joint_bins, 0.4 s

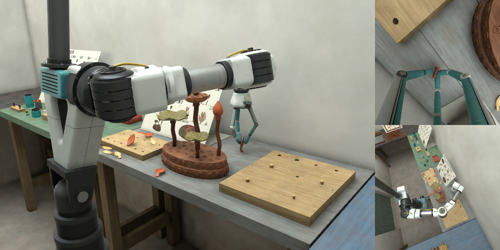R joints 102 21 -105 61 -80 80 101, 688 -66 50, 0 0 -100, -47 89 0, 6, tips 0 -18 200, 5 2 200, -5 3 201. Torso joints 248. Base. Camera -327 -885 543, 63 71 -31, 74 -67 -4

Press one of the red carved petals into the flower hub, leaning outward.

128 128 128 128 128 128 128 17 128 137 124 115 121 121 142 120 121 128 128 128 128
